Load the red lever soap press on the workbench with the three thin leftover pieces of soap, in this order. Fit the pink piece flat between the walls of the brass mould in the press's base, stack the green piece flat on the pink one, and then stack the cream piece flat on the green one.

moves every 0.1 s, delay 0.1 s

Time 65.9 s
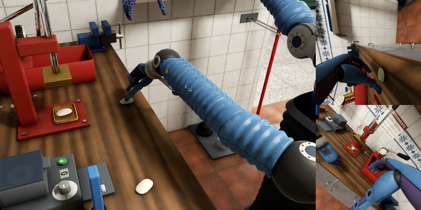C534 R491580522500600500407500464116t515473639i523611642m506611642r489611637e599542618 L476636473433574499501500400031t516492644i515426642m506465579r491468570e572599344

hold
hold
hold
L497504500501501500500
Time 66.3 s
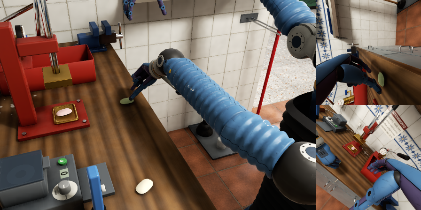C534 R491580522500600500407500464116t515473639i523611642m506611642r489611637e599542618 L479637474433575500499500400031t516492644i515426642m506465579r491468570e572599344

L492510499501502501500
L492515499500502501500
L494515499500502500500
L498512500
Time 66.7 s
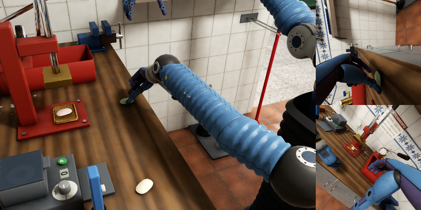C534 R491580522500600500407500464116t515473639i523611642m506611642r489611637e599542618 L476642474433574502496500400031t516492644i515426642m506465579r491468570e571603344

L500508500
hold
hold
hold
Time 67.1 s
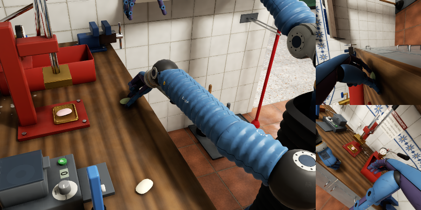C534 R491580522500600500407500464116t515473639i523611642m506611642r489611637e599542618 L475645474433574503496500400032t515492644i515426642m506465579r491468570e571606345

Lt499498500i500502500
L501498499t499495501i500506500
hold
Lt500495500i501506500
Li500506500
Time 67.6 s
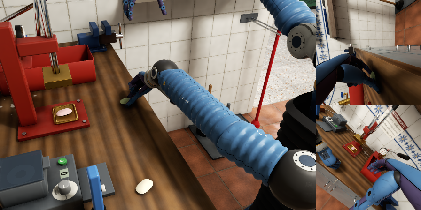C534 R491580522500600500407500464116t515473639i523611642m506611642r489611637e599542618 L475645474433574503496500400026t515490644i515432642m506465579r491468570e571606345

Lt500496500i500506500
Lt499495500i500506499
Lt499495500i500506499
Li500506500
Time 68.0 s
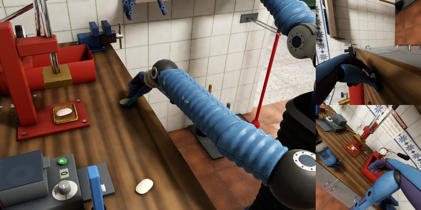C534 R491580522500600500407500464116t515473639i523611642m506611642r489611637e599542618 L475645474433574503496500400021t515487644i515438642m506465579r491468570e571605345

Li501503499
Lt500492501i501507497m501501498r500500497
Lt500490501i501508496m501500496r500500496
Lt500494501i500504499
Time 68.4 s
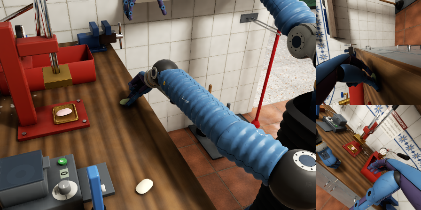C534 R491580522500600500407500464116t515473639i523611642m506611642r489611637e599542618 L475645474433574503496500400019t515486644i515440642m506464578r491468568e571606345

L501493499t500496501i500502500m500500496r500499496
L499485499500499500500m500500496
L493479495500497500500t499497500e498488505
L483478488500494500500m500501497r500499499e497487507
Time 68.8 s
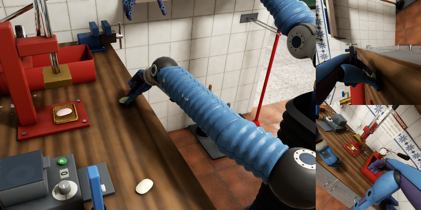C534 R491580522500600500407500464116t515473639i523611642m506611642r489611637e599542618 L474642474433575502497500400019t516485645i515439642m506464575r491467564e571604345

L473482482500491501500i501504499e496490509
L465488478500488500500e495494512
L460490475500487500500e495495513
L458490475500488501500e494496516
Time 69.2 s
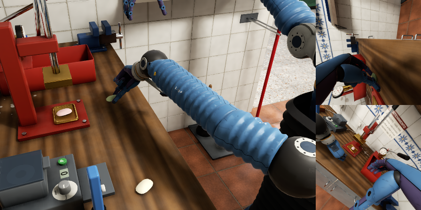C534 R491580522500600500407500464116t515473639i523611642m506611642r489611637e599542618 L462636466434575493511500401020t516486644i516439642m506464574r491467563e570599347

L458492477500490501500e494499518
L458493479500493501500e492501523
L458496481500496501500e491504526
L461497485500498501500t500495500i500505498m501501498
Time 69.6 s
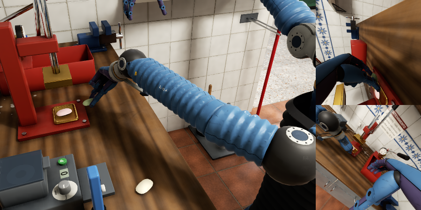C534 R491580522500600500407500464116t515473639i523611642m506611642r489611637e599541618 L441633455435575484524500403020t516486644i516439642m506464574r491467563e567597355

L467498488t500494500r500500499
L475497491m501500497
L484497493t498496501
Lt498497500i500504499m500501498
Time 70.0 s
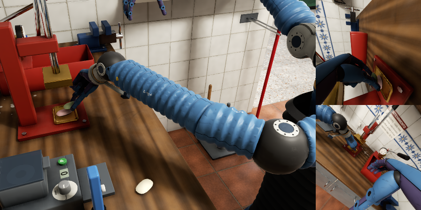C534 R491580522500600500407500464116t515473639i523611642m506611642r489611637e599541618 L430633451435575484524500403019t516485644i515439642m507464573r491467562e565599362

Lm500501499r500500501
hold
hold
L496500499
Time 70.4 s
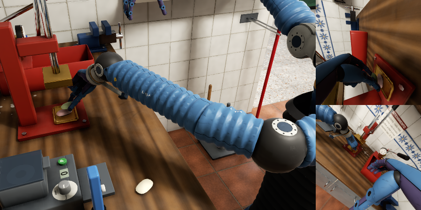C534 R491580522500600500407500464116t515473639i523611642m506611642r489611637e599541618 L429633451435574484524500403019t516485644i515439642m506464573r491467563e565599363

L490502499
L489504499
L492505499
L496505498499499500500
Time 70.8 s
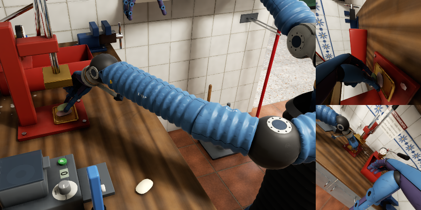C534 R491580522500600500407500464116t515473639i523611642m506611642r489611637e599541618 L425635451435574484524500403019t516485644i515439642m506464573r491467563e564601367

L500503499
L502500500
L502499500t499497500i501503499m500501500
Lt499499500i500501500
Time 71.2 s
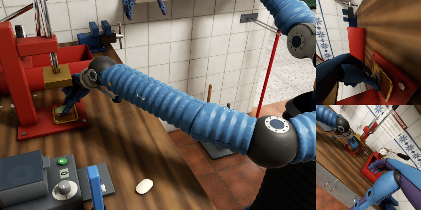C534 R491580522500600500407500464116t515473639i523611642m506611642r489611637e599541618 L424637450435574483525500403019t516485644i515439642m506464573r491467563e564602368

L501499499t500501500i500499500m500500499
hold
Lt500501500i500499500
L502498500t500501500i500499500
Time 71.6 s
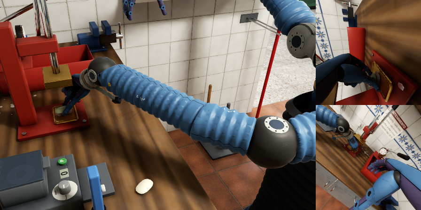C534 R491580522500600500407500464116t515473639i523611642m506611642r489611637e599541618 L424637450435574483525500403022t516487644i515437642m506464573r491467563e564602368

Lt500503500i500497500
Lt499505500i500494500m500501502r500501502
Li500493500m500500503r500501505
Lt499501500r500501505
Lt499498500m500500503r500501504
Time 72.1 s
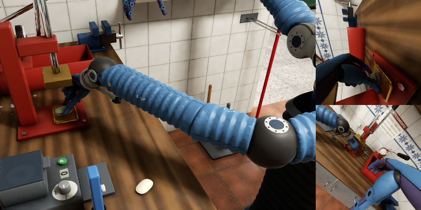C534 R491580522500600500407500464116t515473639i523611642m506611642r489611637e599541618 L424637450435574483525500403030t516492644i515430642m506464575r491468567e564602368

Lm500500503
L502497500t499497500r500500502
Lt499498500m500500502r500500501
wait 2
L506491500t499502500i500497500e499496503
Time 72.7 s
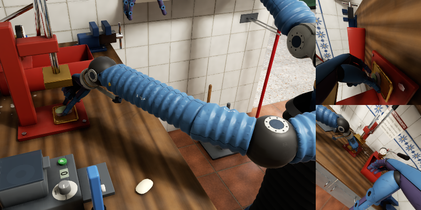C534 R491580522500600500407500464116t515473639i523611642m506611642r489611637e599541618 L424637451435574483525500403028t515489644i515429642m506464578r491468570e564602369

L512485501e500492497
L524485502e504492485
L535491501m500501501e507494474
L543494489500498500500
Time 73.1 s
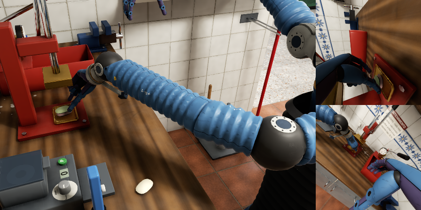C534 R491580522500600500407500464116t515473639i523611642m506611642r489611637e599542618 L430633451435574483525500403031t515491644i515426642m506464578r491468570e565599364

L546498476500496500500m501501501
L544498465500495501500m501501502
L541500461500496501500
L538501458500495500500e523501454
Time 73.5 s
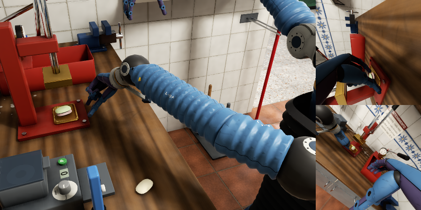C534 R491580522500600500407500464116t515473639i523611642m506611642r489611637e599542618 L448633441435573479530500405031t515491644i515426642m507465579r491468570e572596343

L536501457500495500500e523500458
L535500456500495500500e525502459
L535502456500495500500e526505461
L535502455500494500500e528505461
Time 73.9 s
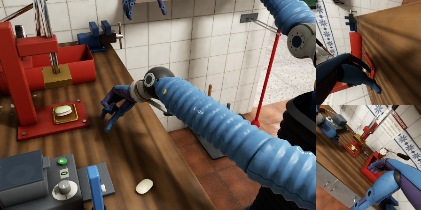C534 R491580522500600500407500464116t515473639i523611642m506611642r489611637e599542618 L463634423436572475537500407031t516491644i515426642m507465579r491468570e583596323

L535501456500494500500e529504463
L535501456499495500500
L534500456499495500500
L535502456500495500500
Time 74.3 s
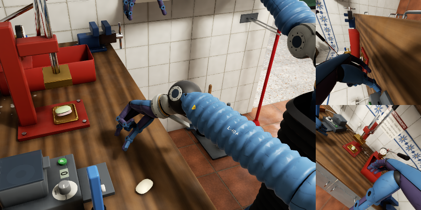C534 R491580522500600500407500464116t515473639i523611642m506611642r489611637e599542618 L478635404437572470544500410031t516491644i515426642m507465579r491468570e596597306

L535501457500495501500e535504468
L533500458499495501500e535501471
L530500461499495500500e533502474
L526500468500496500500e527502481
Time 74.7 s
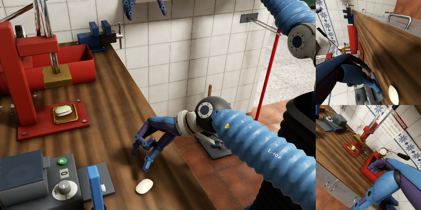C534 R491580522500600500407500464116t515473639i523611642m506611642r489611637e599542618 L493636385439571464551500414031t516491644i515426642m507465579r491468570e615599289

L520501476500497500500
L510498487
L504499496
L501499499
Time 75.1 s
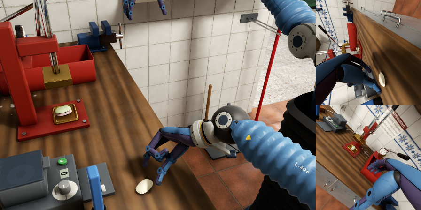C534 R491580522500600500407500464116t515473639i523611642m506611642r489611637e599542618 L498636378440571463553500415031t516491644i515426642m507465579r491468570e622600285

hold
hold
hold
L498504497
L494511494
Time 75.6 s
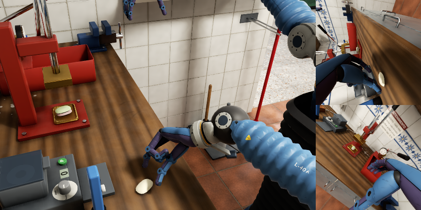C534 R491580522500600500407500464116t515473639i523611642m506611642r489611637e599542618 L498636378440571463553500415031t516491644i515426642m507465579r491468570e622600285

L493516494
L495516496
L498512497
L500508499
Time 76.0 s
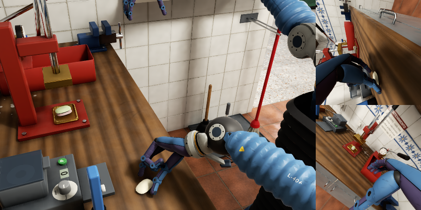C534 R491580522500600500407500464116t515473639i523611642m506611642r489611637e599542618 L495643376440571463553500415031t516491644i515426642m507465579r491468570e621603285

hold
hold
L501499499
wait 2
Lt499498500i500504500m500501502
L501498499t499496500i500506500
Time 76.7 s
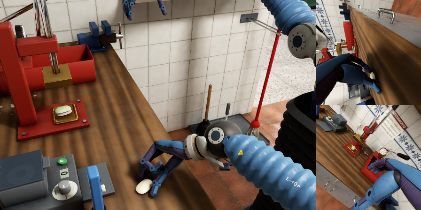C534 R491580522500600500407500464116t515473639i523611642m506611642r489611637e599542618 L495645376440571463553500415032t515492644i515426642m507465579r491468570e621605286

Li500506500
Li500506500
L501498500t499495500i500506500
Li500506500
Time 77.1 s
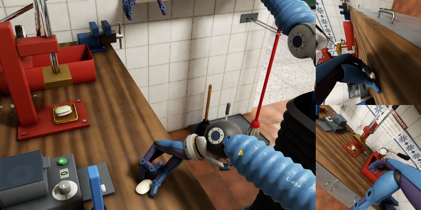C534 R491580522500600500407500464116t515473639i523611642m506611642r489611637e599542618 L495645376440571462553500415026t515490644i515434642m506465579r491468570e621605285

Lt499495500i500506499
Lt499495500i500506499
Lt499495500i500506500
Lt499496500i500503499m500501501
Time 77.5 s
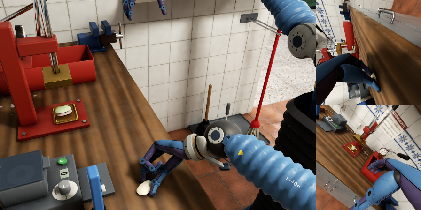C534 R491580522500600500407500464116t515473639i523611642m506611642r489611637e599542618 L495645376440571463553500415021t516488644i515440642m506464579r491468570e621605286

Lt499492501i501507497m500501498r500500497
Lt499490501i501508496m500500496r500500496
Lt499491501i501507498m500500496
Lt500494500i501503499m500500496r500499496
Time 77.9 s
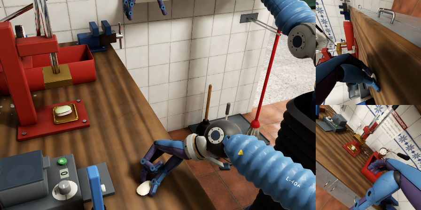C534 R491580522500600500407500464116t515473639i523611642m506611642r489611637e599542618 L495645376440571463553500415020t515487644i515441642m506464577r491468568e621605286

Lm500500496
L501499499t500495501i500504499r500499497
Lt500497501i500506499m501501497r500499498
hold
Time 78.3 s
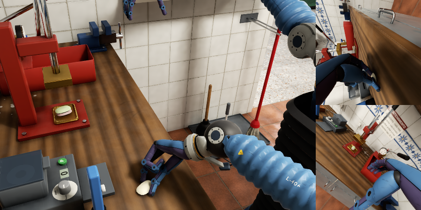C534 R491580522500600500407500464116t515473639i523611642m506611642r489611637e599542618 L495645376440571463553500415020t515486644i515439642m506463574r491467563e621605286

Lt500496500i501506498
Lt500494500i501507497m500501497r500499499
Lt500492500m500500496r500499498
L500495502t500492501i501507498r500499497
L498487506m500500496
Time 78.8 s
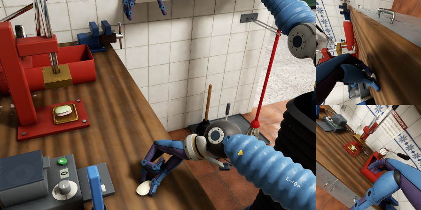C534 R491580522500600500407500464116t515473639i523611642m506611642r489611637e599542618 L495645376440571463553500415019t516486644i515440642m506464572r491466561e621605286

L492481515500502500500t500495500i500506498
L486480527500503500500t500498500i500504499m500501499r500500501e474488518
L480484538500504500500m501501501r500501502e466489525
L476487544500505500500m501501502r500501503e462493530
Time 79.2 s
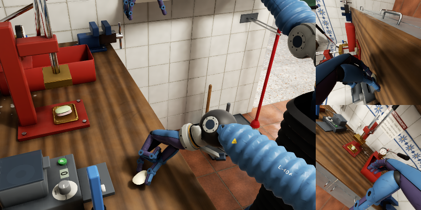C534 R491580522500600500407500464116t515473639i523611642m506611642r489611637e599542618 L491639382439571464551500414019t516486644i515440642m506464569r491465559e616601289

L475491546500505500500m500501502e462497532
L475492547500505501500e463498534
L475493547500506501500e464498536
L475493547500506501500e465497538
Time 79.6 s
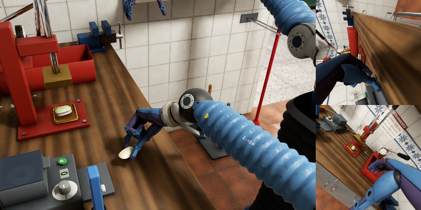C534 R491580522500600500407500464116t515473639i523611642m506611642r489611637e599542618 L480636401437571468545500411020t517486644i515440642m506464571r491466562e600599302

L475494547500505500500e466498540
L475493547500505500500t498497501m500501502r500501501e468498541
L475493547501506501500e469498543
L474493547501506501500
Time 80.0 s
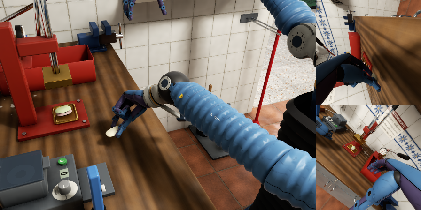C534 R491580522500600500407500464116t515473639i523611642m506611642r489611637e599542618 L469634422435571473538499408020t516487644i515440642m506464571r491466562e587596318

L473493545500505501500
L470493544500505501500
L466493540500505501500
L461494534500505500500e477499552
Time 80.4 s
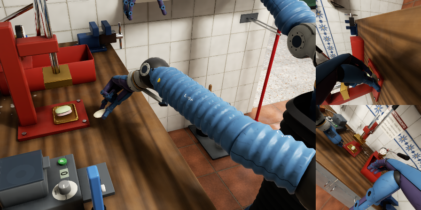C534 R491580522500600500407500464116t515473639i523611642m506611642r489611637e599542618 L456632442433571478531500405019t516487645i515440642m506465571r491467563e575595336

L457494523501504501500e480500549
L455495510501503501500t499495500i500505499
L460497499m501500500r500499499
L469497494
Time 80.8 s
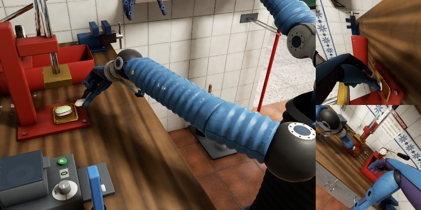C534 R491580522500600500407500464116t515473639i523611642m506611642r489611637e599542618 L438631452432571482525500403019t516487645i515440642m506465571r491467563e568595355

L481497493i501505498
Lt499496500i501504498
hold
Lt499496500i500503499r500500501
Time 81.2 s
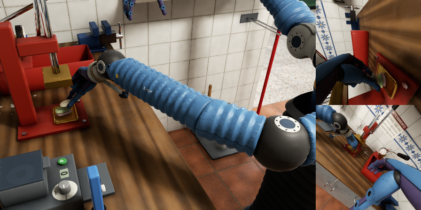C534 R491580522500600500407500464116t515473639i523611642m506611642r489611637e599542618 L429630451432571483525500403020t516487644i515440642m507464571r491466562e565597362

L501498499m500501501
L500498499r500501501
L496500499
L491502499
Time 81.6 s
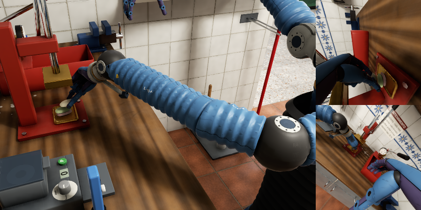C534 R491580522500600500407500464116t515473639i523611642m506611642r489611637e599542618 L428630451432571483525500403020t516486644i515440642m506464571r491467563e565597362

L490504499
L492504498
L496504499
L500502499499500501500
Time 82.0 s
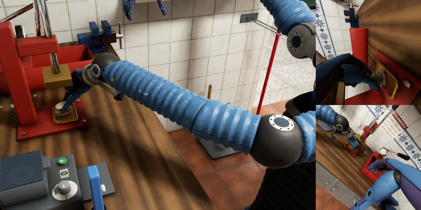C534 R491580522500600500407500464116t515473639i523611642m506611642r489611637e599542618 L424633450432571483525500403020t516486644i515440642m506464571r491467563e564599366

L501500499
Lt499497500i501503499
L502499500t499499500i500501500
Lt500501500i500499500m500500501
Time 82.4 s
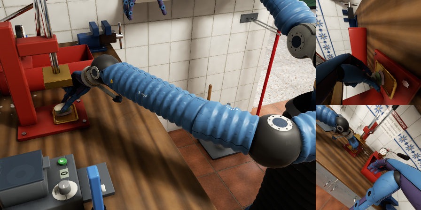C534 R491580522500600500407500464116t515473639i523611642m506611642r489611637e599542618 L423634450431570482525499403020t516487644i515440642m506464571r491467563e564600366

L502499499m500499500
Lt500501500i500499500m500500499
Lt500501500i500499500m500501500
Lt500504500i500497500m500501500
Lt499505500i500494500m500500503r500501502
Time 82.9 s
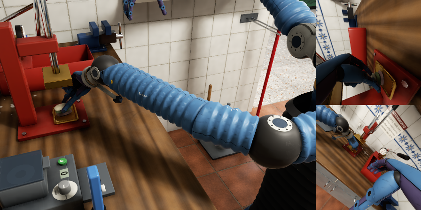C534 R491580522500600500407500464116t515473639i523611642m506611642r489611637e599542618 L424634450431570482525500403022t516488644i515438643m506464571r491467563e564600366

Lt499503500i500492500m500502504r500501504
Lt499500500m501502505r500501505
Lt499498500m501502505r500500504
Lt499497500m500501504r500500503
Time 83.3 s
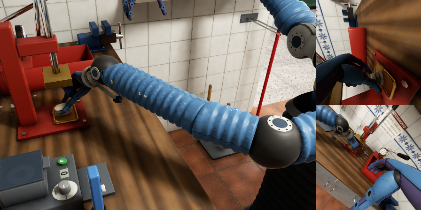C534 R491580522500600500407500464116t515473639i523611642m506611642r489611637e599542618 L424634450431570482525500403030t516492644i515430642m506466574r491468567e564600366

L502497499t498496500m500500503
Lm500500503
Lm500500503
Lm500500503
Lm500500503
Lt499499500
L504494500t499502500i500497500e499497505
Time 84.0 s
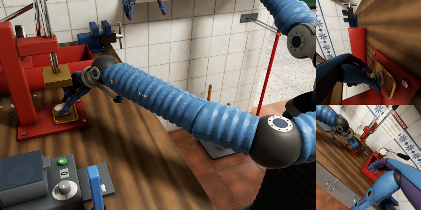C534 R491580522500600500407500464116t515473639i523611642m506611642r489611637e599542618 L424634450431570482525500403027t516489644i515429642m506465578r491468570e564600366

L507488501
L516484504
L528488509
L539489512t499503499i500497499m500500502
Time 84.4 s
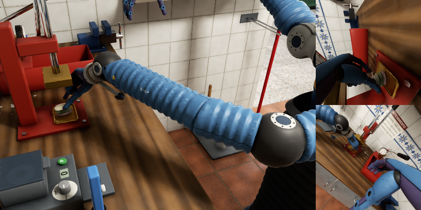C534 R491580522500600500407500464116t515473639i523611642m506611642r489611637e599541618 L426631451431570482525500403031t516491644i515426643m506465578r491468570e565597364

L545486514t499507499i500493500e506488481
L547481516t499509498i500491500e505484485
L545478516t499509498i500491500e505485488
L538480514e503489493
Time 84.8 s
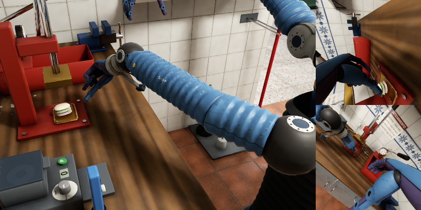C534 R491580522500600500407500464116t515473639i523611642m506611642r489611637e599541618 L444626457431570482525500403040t515497643i515419642m506465580r491468570e568591354

L530483511t500504499e502493496
L520489507e501495499
L510493502
hold
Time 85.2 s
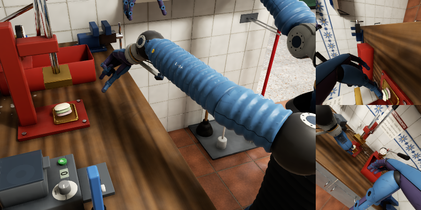C534 R491580522500600500407500464116t515473639i523611642m506611642r489611637e599542618 L456619462431570482525500403048t515502642i515414642m506465580r491468570e570586350

hold
hold
hold
hold
